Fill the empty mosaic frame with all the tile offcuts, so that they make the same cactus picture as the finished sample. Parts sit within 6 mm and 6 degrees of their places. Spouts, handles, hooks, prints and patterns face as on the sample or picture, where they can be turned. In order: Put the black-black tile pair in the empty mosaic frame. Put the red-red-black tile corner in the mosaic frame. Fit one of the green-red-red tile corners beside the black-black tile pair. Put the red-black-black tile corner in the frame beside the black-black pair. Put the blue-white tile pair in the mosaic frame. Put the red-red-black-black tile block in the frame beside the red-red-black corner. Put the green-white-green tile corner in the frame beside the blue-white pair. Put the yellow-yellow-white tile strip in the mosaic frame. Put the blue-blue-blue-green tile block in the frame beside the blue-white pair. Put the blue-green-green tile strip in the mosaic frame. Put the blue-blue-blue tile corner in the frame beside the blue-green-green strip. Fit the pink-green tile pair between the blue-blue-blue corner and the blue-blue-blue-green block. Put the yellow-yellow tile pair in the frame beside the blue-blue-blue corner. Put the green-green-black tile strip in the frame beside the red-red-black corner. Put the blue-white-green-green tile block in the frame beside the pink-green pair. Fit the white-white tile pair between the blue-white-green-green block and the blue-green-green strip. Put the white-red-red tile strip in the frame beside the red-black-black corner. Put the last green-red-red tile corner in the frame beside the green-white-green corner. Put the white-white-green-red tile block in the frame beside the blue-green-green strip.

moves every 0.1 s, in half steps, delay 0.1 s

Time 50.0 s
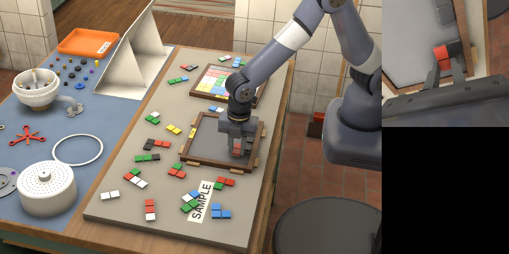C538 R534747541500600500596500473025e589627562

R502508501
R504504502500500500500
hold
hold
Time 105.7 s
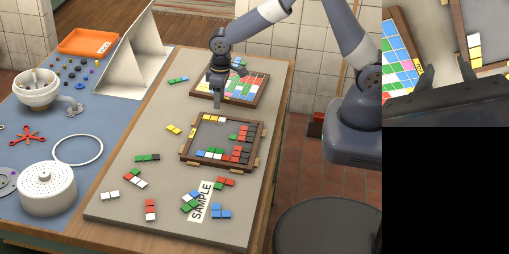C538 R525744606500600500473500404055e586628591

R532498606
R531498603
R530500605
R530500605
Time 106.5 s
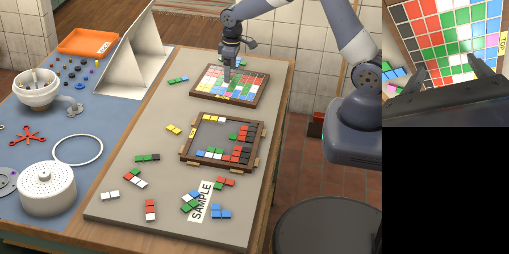C538 R538744652500600499472499404090e591631614

R531500603
R531500603
R528504595
R523508580
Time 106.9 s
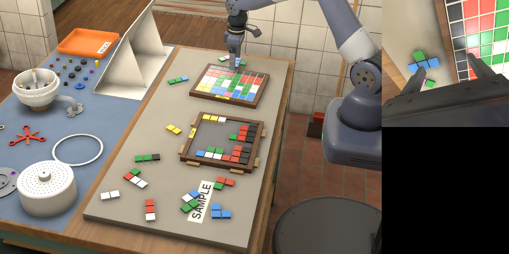C538 R544744675500600499472499404090e594636625

R517514556
R511516535
R506510516
hold
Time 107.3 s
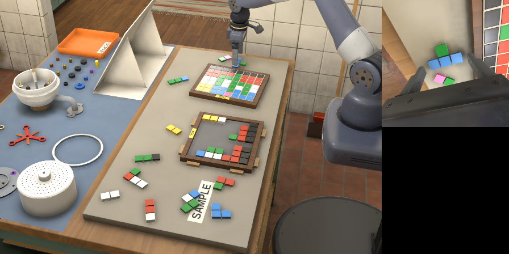C538 R547747686500600499472499404090e594642633

hold
hold
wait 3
R499500497
hold
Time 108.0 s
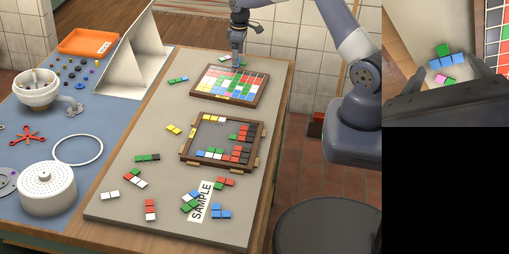C538 R547747686500600500472500404090e594642633

hold
hold
R501504498
R501512498500502500500
R501516498
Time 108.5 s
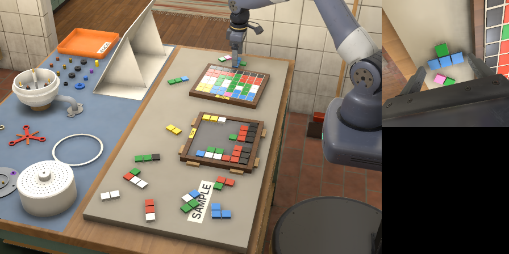C538 R547749685500600500472500404090e594643634

R503512499
R503506499
R503502499
hold
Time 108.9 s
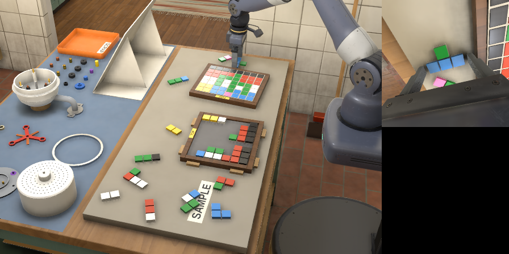C538 R547751685500600500471500404090e593643634

R501500498500500500484
hold
hold
hold
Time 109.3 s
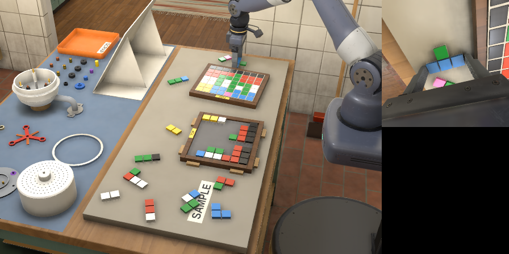C538 R547751685500600500471500404078e593643634

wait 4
R502486501
R501472498
R497462483
R489460465
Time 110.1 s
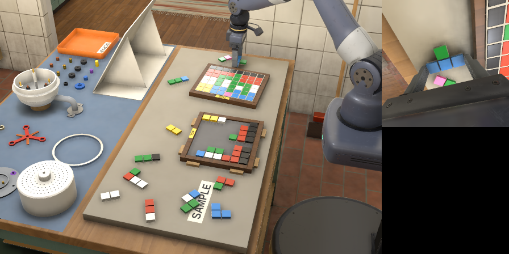C538 R547748685500600500471500404078e594642633

R480468436
R475480414
R471490402
R469496398
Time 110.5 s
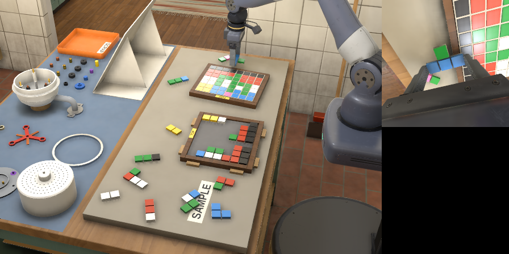C538 R543742673500600500471500404078e594636625

R469498398
R469498398
R470498401500498500500
R470500399
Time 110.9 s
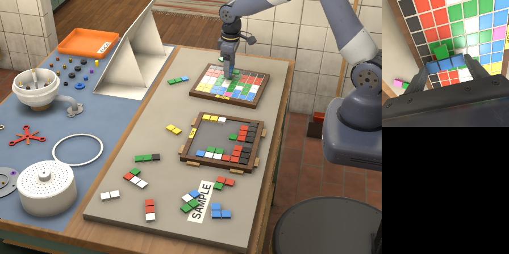C538 R536742651500600500471500404078e591631614

R470498401
R470498401
R469498398499500502500
R469498398
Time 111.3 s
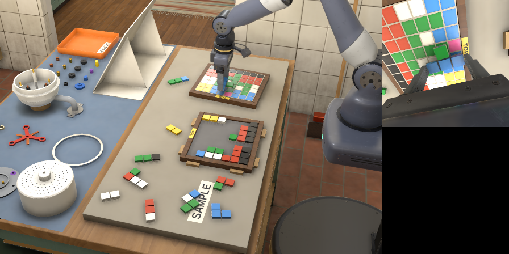C538 R529742629500600500472500404078e588629603

R469498398
R469498403
R468498400
R470500401
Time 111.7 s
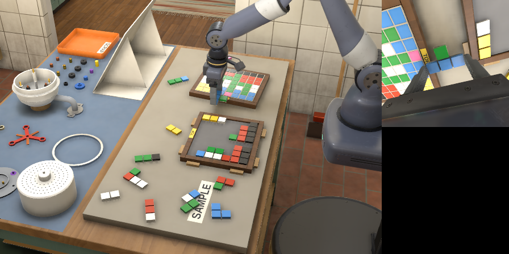C538 R521742607500600500472500404078e585629593

R470500401
R470498401
R468498400499498502500
R470498401
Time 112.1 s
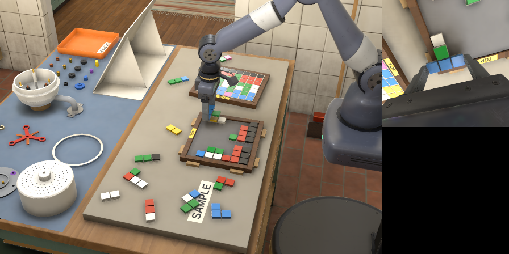C538 R514742585500600500472500404078e581631583

R470500401
R471500404
R472502411
R477506424
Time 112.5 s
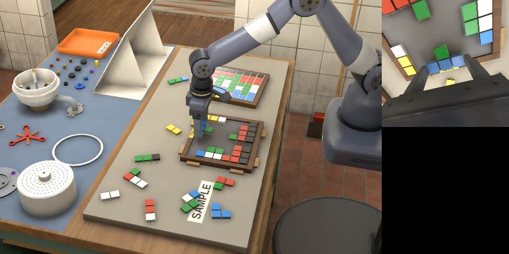C538 R506742561499600500473500404078e576637570

R482510446
R490512467
R498508486
hold
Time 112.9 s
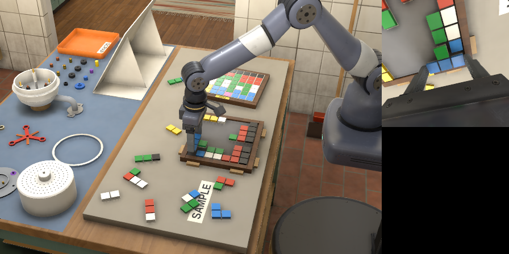C538 R503745550499600500473500404078e573641566

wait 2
R502498501
hold
R503498503
hold
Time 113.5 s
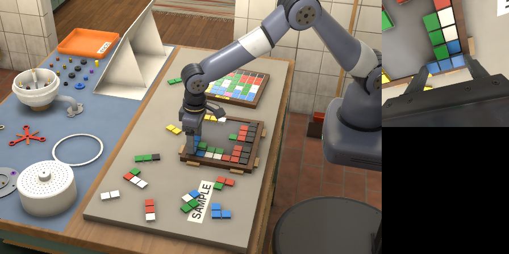C538 R502745550499600500473499404078e573641566

hold
hold
R504500502
R504504502500502500500
R501508503
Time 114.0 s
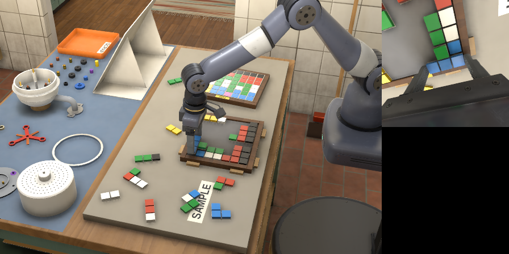C538 R503745550499600500472499404078e573641566

R501510503
R502510501
R504508502
hold
